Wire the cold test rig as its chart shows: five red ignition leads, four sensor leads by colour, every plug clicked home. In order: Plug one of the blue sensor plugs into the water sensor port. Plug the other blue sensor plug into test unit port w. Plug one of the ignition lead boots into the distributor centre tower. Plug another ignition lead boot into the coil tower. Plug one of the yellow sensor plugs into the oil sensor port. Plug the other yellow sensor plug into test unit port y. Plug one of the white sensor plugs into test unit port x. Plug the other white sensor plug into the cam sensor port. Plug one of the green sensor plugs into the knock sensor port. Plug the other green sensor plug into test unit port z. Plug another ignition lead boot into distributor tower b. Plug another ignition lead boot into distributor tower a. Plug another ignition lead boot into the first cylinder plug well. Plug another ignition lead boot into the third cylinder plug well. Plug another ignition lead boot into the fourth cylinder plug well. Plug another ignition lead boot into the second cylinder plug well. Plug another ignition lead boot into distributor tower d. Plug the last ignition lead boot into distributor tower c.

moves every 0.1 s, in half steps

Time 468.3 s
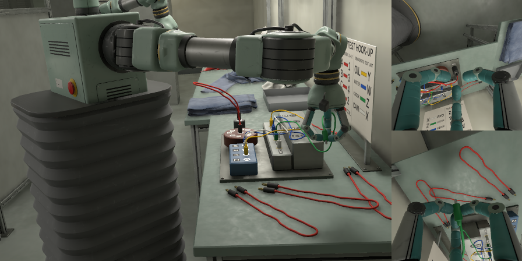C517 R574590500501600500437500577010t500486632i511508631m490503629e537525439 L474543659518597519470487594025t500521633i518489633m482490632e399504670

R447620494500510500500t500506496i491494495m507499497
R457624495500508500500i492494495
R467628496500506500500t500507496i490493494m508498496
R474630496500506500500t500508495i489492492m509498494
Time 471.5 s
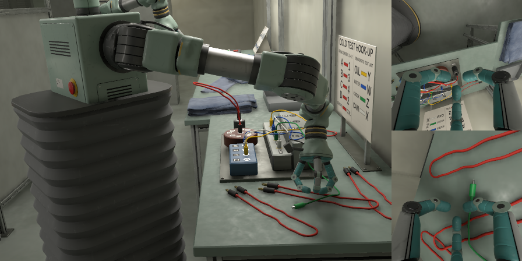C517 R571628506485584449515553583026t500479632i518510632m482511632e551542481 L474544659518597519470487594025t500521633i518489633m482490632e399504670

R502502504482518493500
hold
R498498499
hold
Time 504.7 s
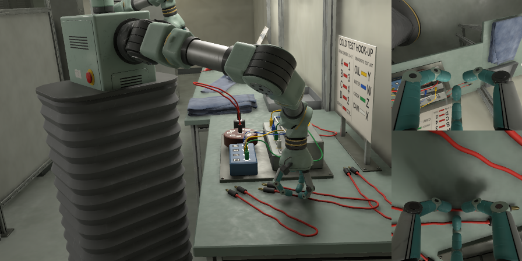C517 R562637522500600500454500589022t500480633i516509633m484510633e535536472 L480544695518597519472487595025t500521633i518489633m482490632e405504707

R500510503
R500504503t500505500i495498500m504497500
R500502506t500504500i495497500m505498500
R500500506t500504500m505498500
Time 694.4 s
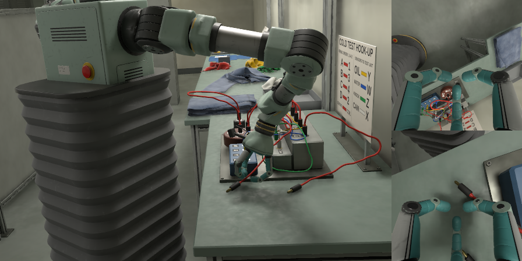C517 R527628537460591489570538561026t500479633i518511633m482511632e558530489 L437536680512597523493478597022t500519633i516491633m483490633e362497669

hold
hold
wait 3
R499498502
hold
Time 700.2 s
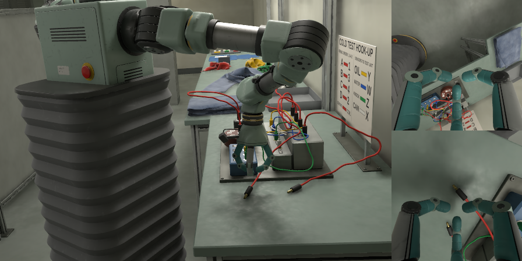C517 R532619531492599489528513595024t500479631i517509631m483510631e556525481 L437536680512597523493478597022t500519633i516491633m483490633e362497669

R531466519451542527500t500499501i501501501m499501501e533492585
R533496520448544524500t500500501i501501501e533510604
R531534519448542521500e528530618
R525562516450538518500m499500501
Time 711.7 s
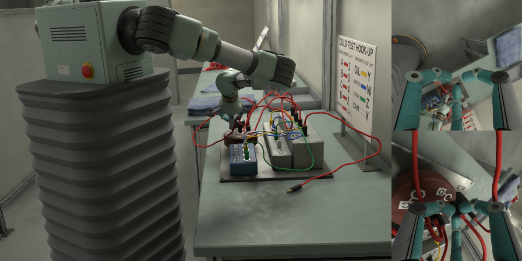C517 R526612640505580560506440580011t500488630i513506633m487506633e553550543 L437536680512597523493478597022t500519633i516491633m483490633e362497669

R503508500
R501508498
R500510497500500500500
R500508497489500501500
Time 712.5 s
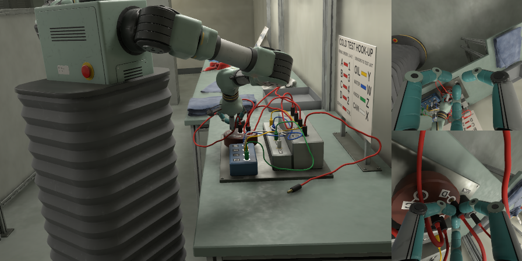C517 R527615640504587549507450587010t500490630i513506633m487506633e552547548 L436536680512597523493478597022t500519633i516491633m483490633e362497669

R500502494463498503500t500505497i485493490
R498502493463500503500
R498502493466500503500
R498500493475500502500
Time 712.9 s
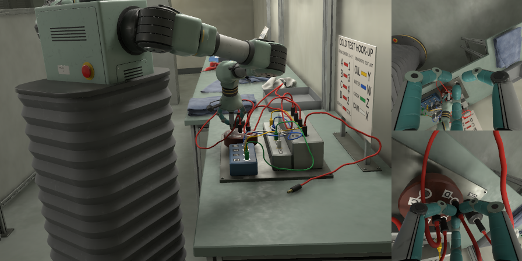C517 R526615640503595532508468594010t500490630i513506633m486506633e550541557 L436536680512597523493478597022t500519633i516491633m483490633e362497669

Rm515493490
Rt500505497
hold
hold
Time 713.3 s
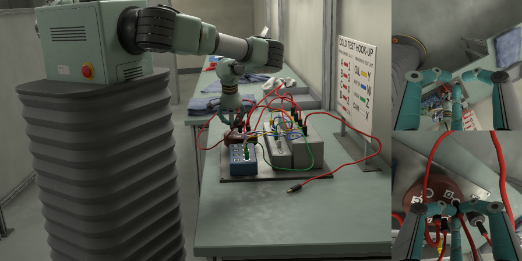C517 R526615640502597526508474596010t500490630i513506633m486506633e549540560 L436536680512597523493478597022t500519633i516491633m483490633e362497669

R500502494492500501500
R500502497485500503500t500502499i489496493m511496493
R502500501477500502500t500496501i497500497m504500497
R502500507475500502500t500491502i502503499m498503499
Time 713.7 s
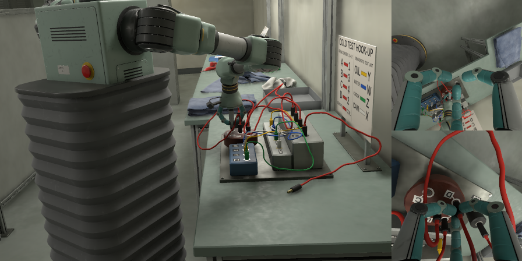C517 R526615640502598520508480598010t500490630i514506633m486506633e548539563 L436536680512597523493478597022t500519633i516491633m483490633e362497669

R502498510475500502500t500491503i503504500m497504500
R501496511480500502500t500493502i502504500
R501494508486500501500t500496501i502504500m498503501
Ri501501500
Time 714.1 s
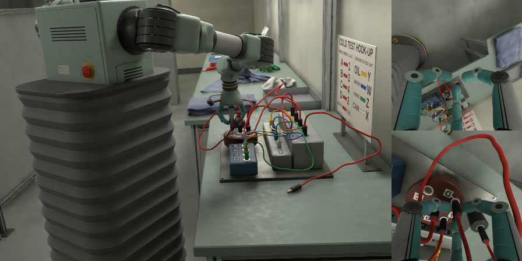C517 R527616641501600509508491599022t500480633i516509632m484509632e544537570 L437536680512597523493478597022t500519633i516491633m483490633e362497669

hold
Rt500505500i497498500m503498500
Rt500506500i496497500m504497500
R501496496t500506500m504497500
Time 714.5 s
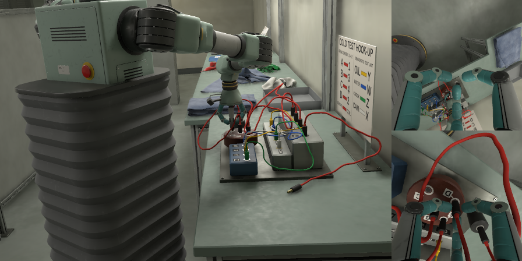C517 R527616641501600507508493599018t500483633i515509632m485509633e543537571 L436536680512597523493478597022t500519633i516491633m483490633e362497669

R500496494t500505499i496497500m505497500
R501498493t500500499i496498500m505497500
R498502493i498499500m500500499
R499506492t500508495i490495493m510494492
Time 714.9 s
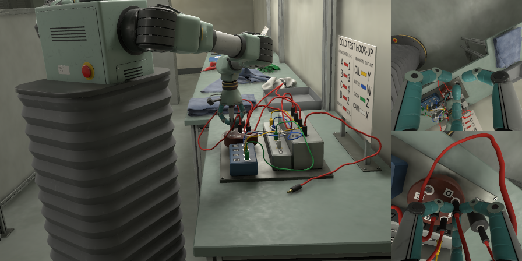C517 R527615641501600507508493599013t500484633i512507633m488507634e543537571 L436536680512597523493478597022t500519633i516491633m483490633e362497669

R499512492t500516490i482490484m519489483
R501516493t500520486i477487477m524486476
R501520496m524486477
R500522497
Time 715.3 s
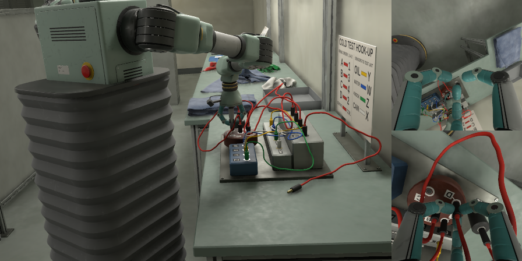C517 R527616640501600507508493599010t500487632i511507632m489507632e543538570 L436536680512597523493478597022t500519633i516491633m483490633e362497669

R500522497
R501520496
hold
R501516496
R501510496
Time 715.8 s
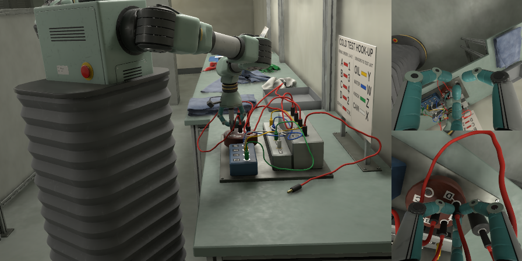C517 R527618641501600507508493599010t500487631i511507631m489507632e543539571 L436536680512597523493478597022t500519633i516491633m483490633e362497669

R501502496
R501498496
R501496496
hold
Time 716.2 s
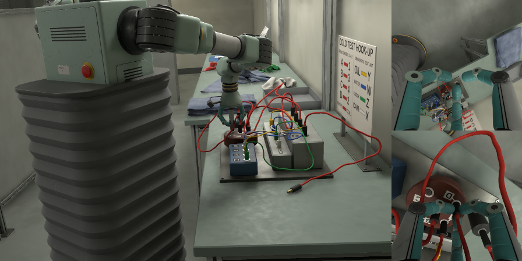C517 R527617641501600506508494599010t500487632i511507632m489507632e543538571 L437536680512597523493478597022t500519633i516491633m483490633e362497669

hold
R500496497i477486478
Rt500513490i483489485m518489484
R500496497t500503497i494496495m506496495
Rt500496500i503501500m497501500
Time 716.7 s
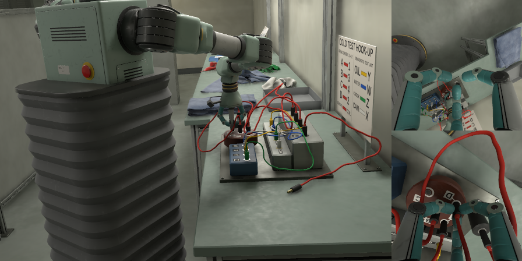C517 R527617641501600507508493599011t500487632i511507632m489507632e543538571 L436536680512597523493478597022t500519633i516491633m483490633e362497669

Rt500495501i504502501m496502501
Ri505502501m496502501
R500494494t500495501i505503501m495502501
R500484494i502501500m496502500
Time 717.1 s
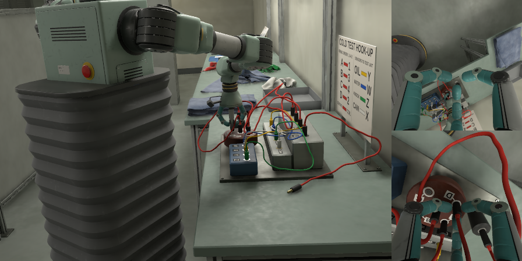C517 R527617640501600507508493599022t500481633i517509633m484509633e543538570 L436536680512597523493478597022t500519633i516491633m483490633e362497669

R500468494m497502500
R500444494
R501422493
R501400493
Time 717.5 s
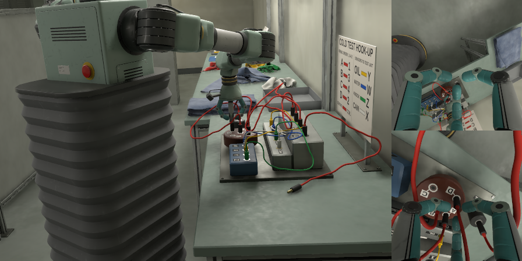C517 R527609640501600507508493599025t500479633i517509633m482510633e545534570 L437536680512597523493478597022t500519633i516491633m483490633e362497669

R500384494t500501499m500500499
R500372494
R499368492t500502500m501500500
R499372483m501500500
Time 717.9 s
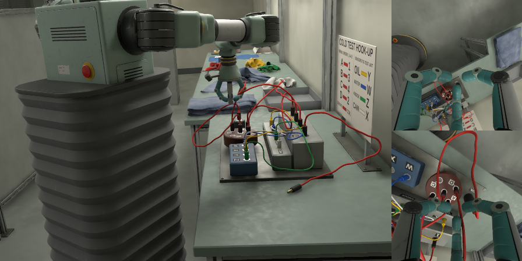C517 R526590639501600507508493599023t500481632i517509633m483510632e548522569 L436536680512597523493478597022t500519633i516491633m483490633e362497669

R501378474499500502500t500499500i502501500m499501500
R512382455496510507500t500498500
R524390434491520513500m497502501
R539412407487530518500
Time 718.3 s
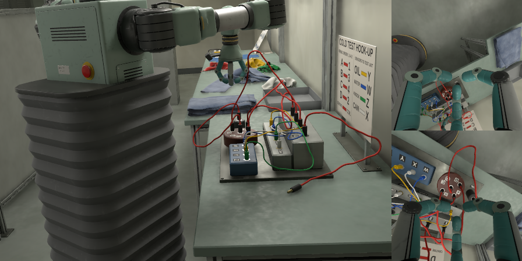C517 R528571632497600505514496599026t500479633i518510633m482511632e552509564 L436536680512597523493478597022t500519633i516491633m483490633e362497669

R550434388483534520500
R558458373483536520500
R561474366482534521500
R562488361480534520500m501500500
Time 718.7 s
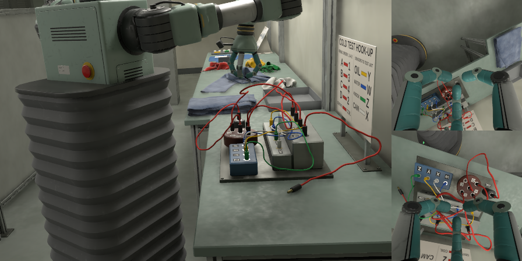C517 R537564613486599497533507594027t500479633i518510633m481511633e559502547 L437536680512597523493478597022t500519633i516491633m483490633e362497669

R562498361482532519500
R562508361480532517500
R561516363480530514500
R561524363479530516500
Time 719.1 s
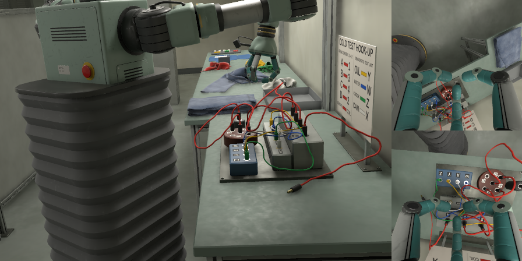C517 R547566591476597491548520586026t500479633i518510633m482511633e564502528 L437536680512597523493478597022t500519633i516491633m483490633e362497669

R560532365480530514500
R558542366477530515500
R559550369478528513500
R556560372477526512500
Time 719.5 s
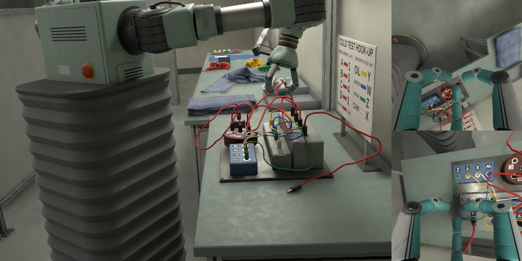C517 R556572572467593485557532575026t500479633i518510633m482511633e564506511 L437536680512597523493478597022t500519633i516491633m483490633e362497669

R555570376477526512500
R550580382478526510500
R548590388477526509500
R544602398478524507500
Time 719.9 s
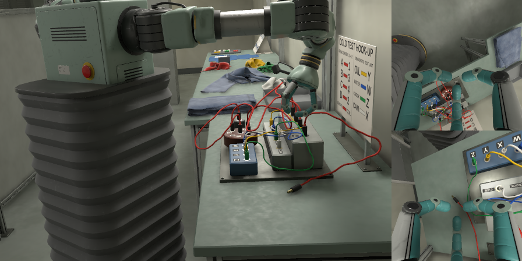C517 R565584553459589479565545561026t500479633i518510633m482511633e564512502 L437536680512597523493478597022t500519633i516491633m483490633e362497669

R540614406478522507500
R536626420479520506500
R530636431482518506500
R521644447483516504500
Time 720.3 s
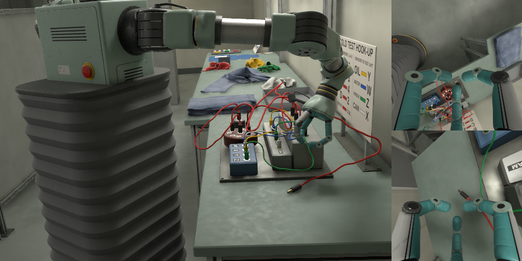C517 R571604539452584474569555547026t500479633i518510633m482511633e563521503 L437536680512597523493478597022t500519633i516491633m483490633e362497669

R515644460486512504500
R508626475490508502500
R502596486
R500558494
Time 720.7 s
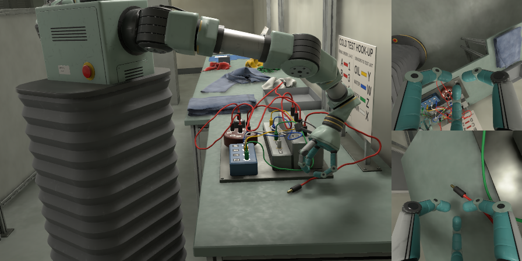C517 R573626534448580471570560539026t500479633i518510633m482511633e562535512 L437536680512597523493478597022t500519633i516491633m483490633e362497669

R497526497500500497500
hold
hold
hold
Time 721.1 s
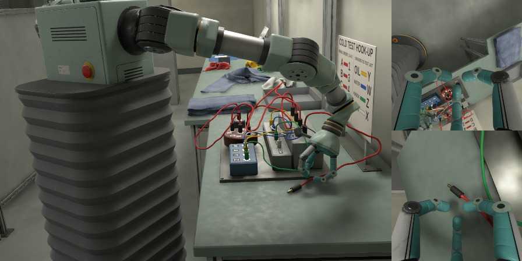C517 R573629533449581471571559539026t500479633i518510633m482511633e561537514 L437536680512597523493478597022t500519633i516491633m483490633e362497669

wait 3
R498494499
hold
hold
R497496500
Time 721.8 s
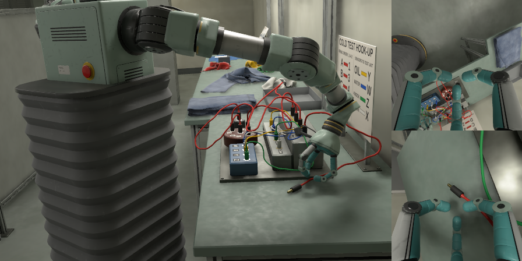C517 R573628533449581471571559539026t500479633i518510633m482511633e561537513 L437536680512597523493478597022t500519633i516491633m483490633e362497669

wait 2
R480506499500498500500
R462518499500496500500
R447526497500494500500
R444528497500494500500
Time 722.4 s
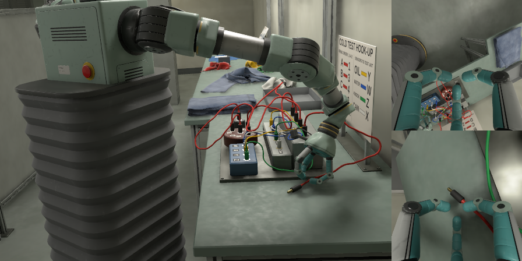C517 R570630534449581471570559540026t500479633i518510633m482511633e561537512 L437536680512597523493478597022t500519633i516491633m483490633e362497669

R457528498e497508503
R471528497
R487522497
R496514499t500504500i496498500m503497500
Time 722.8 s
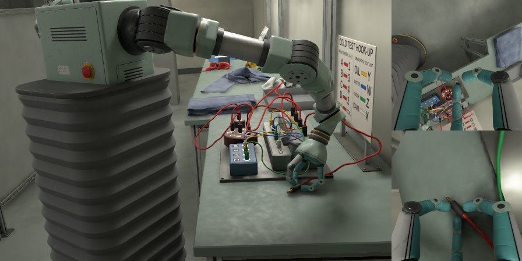C517 R564635533450581469569559541026t500479633i518510633m482511633e561539512 L437536680512597523493478597022t500519633i516491633m483490633e362497669

R498508499t500505500m504497500
R497504500i496498500m504497500
R497506497t500501500i495498500m505498500
R497506497t500498500m502500500
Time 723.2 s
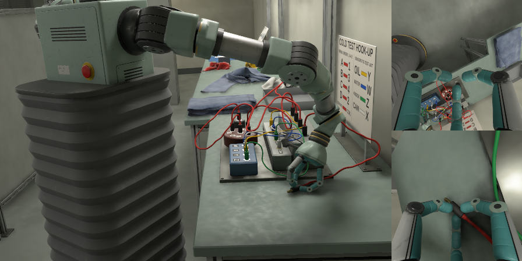C517 R564637533450581470569559542017t500483632i515507633m485507633e561539513 L437536680512597523493478597022t500519633i516491633m483490633e362497669

R497508497t500499500i499500499m502500499
Rt500504499i495499497m506498497
R495508496t500504499m506499497
R495506496
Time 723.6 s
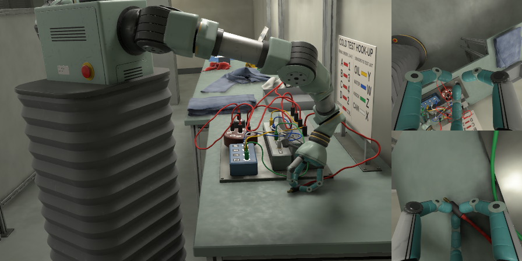C517 R564637533450581470570559542016t500482632i514506632m486506632e561540513 L437536680512597523493478597022t500519633i516491633m483490633e362497669

R495498496
R495488496
R495476496
R498464496t500503498i495498497m506498497
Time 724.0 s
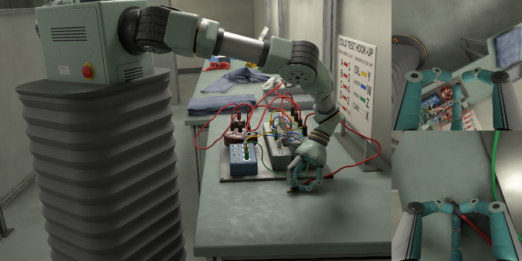C517 R564636533450581470569559541014t500485631i514506632m486506632e561539512 L437536680512597523493478597022t500519633i516491633m483490633e362497669

R498454499t500503499i494498497m507498497
R498450499t500503499i493498496m508497496
R497452500t500503499i492497496
R497460500t500503499i491497495m509496495
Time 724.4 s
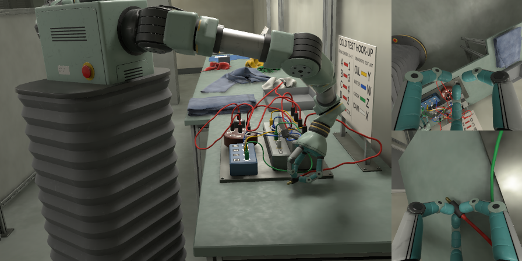C517 R564628533450581470569559542013t500487630i514506632m487506633e562534508 L437536680512597523493478597022t500519633i516491633m483490633e362497669

R498472499t500503498i490496494m510496494
Rt500503498i489496493m510496493
Rt500504498m511496492
Ri488495492m512495491
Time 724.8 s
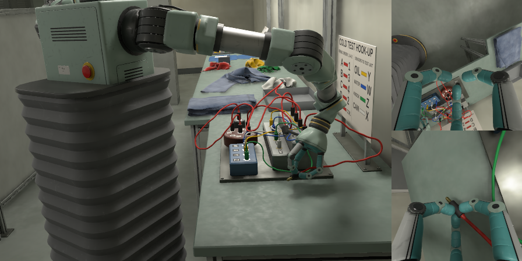C517 R564626533450581470569559542012t500488629i514506632m487506633e562532507 L437536680512597523493478597022t500519633i516491633m483490633e362497669

Ri487495491m513495491
Rt500504498
R497486500501498498500i486495490m514495490
R498468499503498497500
R499440502505498491500
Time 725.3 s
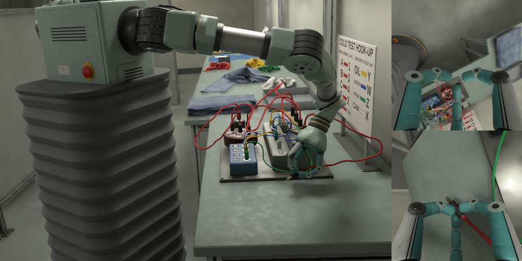C517 R564625533450581470569558542011t500488629i514506632m487506633e562531506 L437536680512597523493478597022t500519633i516491633m483490633e362497669

R500412503508498488500
R495394512511496483500
R487386518511496481500
R477388530514494478500
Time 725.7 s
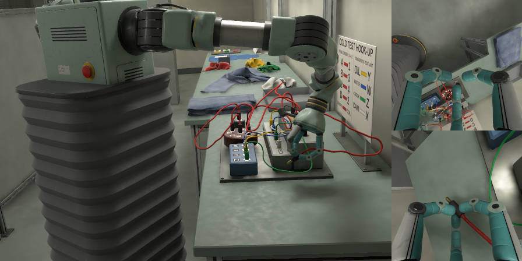C517 R564612534456586473572552546011t500488629i514506632m487506633e562522496 L437536680512597523493478597022t500519633i516491633m483490633e362497669

R468394541516496475500
R460404553519494471500
R454412563522496468500
R449422572522496468500
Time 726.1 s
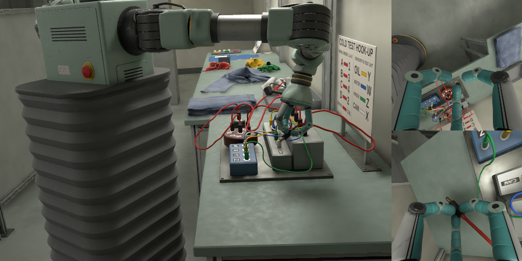C517 R559595543472594481578533553011t500488629i514506632m487506633e560515489 L437536680512597523493478597022t500519633i516491633m483490633e362497669

R450432581523496467500t500503499
R451444589524494465500e510476535
R453454596525494464500e514474551
R454462600527494465500e517478567
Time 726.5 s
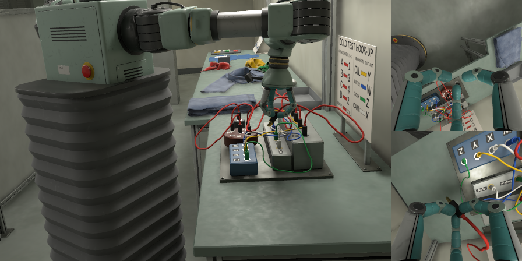C517 R552585557492599493581511558011t500488629i514506632m487506633e561511492 L437536680512597523493478597022t500519633i516491633m483490633e362497669

R456470602527494465500
R455478603526494467500
R456482604526496467500
R453490605526496467500
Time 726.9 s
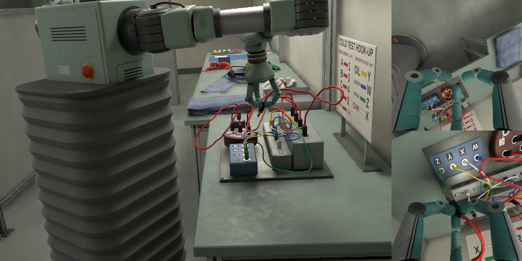C517 R546581574511599507579487560011t500488629i514506632m487506633e564509505 L437536680512597523493478597022t500519633i516491633m483490633e362497669

R453494605527496468500
R452500603527496468500t500503500i485495490m515495489
R452504603527496468500
R450512602526496469500
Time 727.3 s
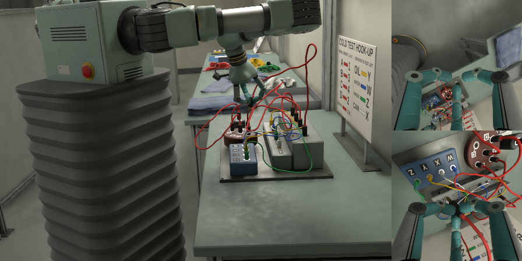C517 R539581591528594522573465558011t500488630i514506633m487506633e564510524 L437536680512597523493478597022t500519633i516491633m483490633e362497669

R452522600525496471500
R454532597523496473500
R457544594523496473500
R459556586522496474500
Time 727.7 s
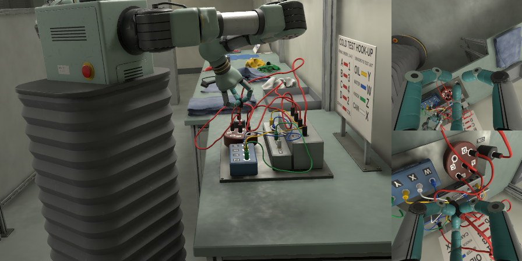C517 R532586608542584534565446554011t500489630i513506633m487506633e560515546 L437536680512597523493478597022t500519633i516491633m483490633e362497669

R464570577521496476500
R472582558518496479500
R482588537517498483500
R490584515513498488500e472598508
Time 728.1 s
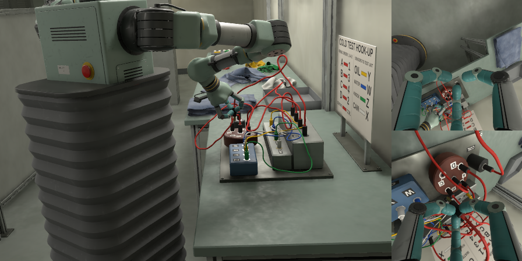C517 R527598620551575543557433549011t500489630i513506633m487506633e553529559 L436536680512597523493478597022t500519633i516491633m483490633e362497669

R497572500509500492500e482594484
R501550493505500494500e488576477
R502528491
Rt500502500i485495489
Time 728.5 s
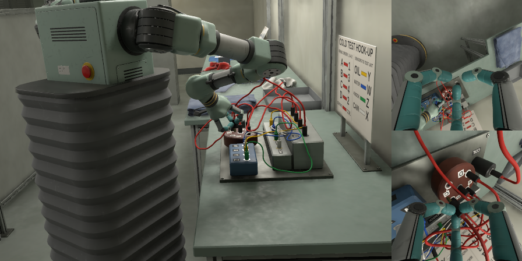C517 R527608620554571546554429546011t500489630i513506633m487506633e550542557 L437536680512597523493478597022t500519633i516491633m483490633e362497669

Rm516496489
hold
hold
hold
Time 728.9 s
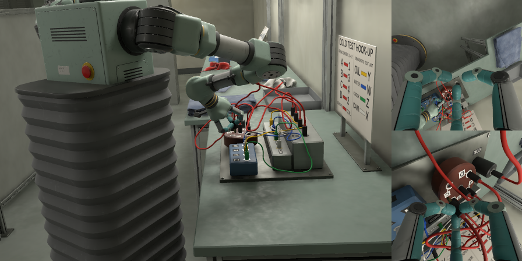C517 R527608620554571546554429546011t500489630i513506633m487506633e550543556 L437536680512597523493478597022t500519633i516491633m483490633e362497669

hold
R501498496
hold
hold
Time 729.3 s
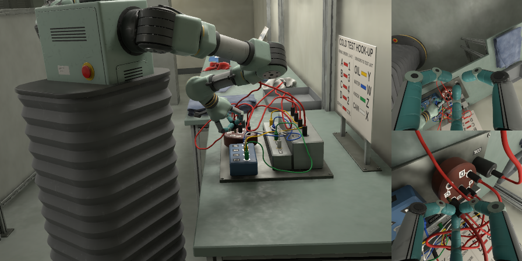C517 R527608620554571546554429546011t500489630i513506633m487506633e550543556 L437536680512597523493478597022t500519633i516491633m483490633e362497669

hold
hold
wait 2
R497498500496500505500
R495498506494500508500
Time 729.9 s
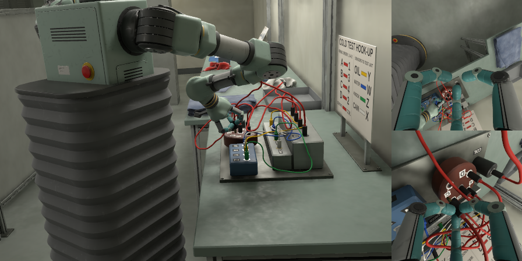C517 R527609620554571546554430546011t500489630i513506633m487506633e550543556 L437536680512597523493478597022t500519633i516491633m483490633e362497669

R495500512490500512500i484495488m517496488
R493500515490500512500
R492498519491500511500
R489498522
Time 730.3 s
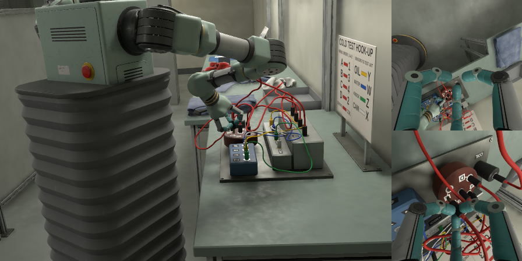C517 R527609622550576542558435549011t500489630i513506633m487506633e550540558 L437536680512597523493478597022t500519633i516491633m483490633e362497669

R489498525
R491498523
R490496521
R493496518t500506497i485494490m515493490
